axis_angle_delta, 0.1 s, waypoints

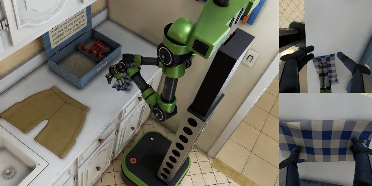R 454 -42 16, -1 0 -100, -39 92 0, 126, tips 0 -75 145, 12 74 147, -12 73 146. L 418 152 117, -3 0 -100, 100 6 -3, 59, tips 0 39 145, 12 -38 147, -12 -37 147. Base. Camera -259 1169 1539, 28 -58 -77, -79 -59 15

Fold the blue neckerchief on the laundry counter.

right position: 0.2 0.0 0.0; rotation: 0.07 -0.01 1.00 6.7; thumb: 0.0 0.0 0.0; index: 0.0 0.0 0.0; middle: 0.0 0.0 0.0
left position: 0.0 0.0 0.0; rotation: 0.07 -0.70 -0.71 0.3; gripper: 5.9; thumb: 0.0 0.0 0.0; index: 0.0 0.0 0.0; middle: 0.0 0.0 0.0
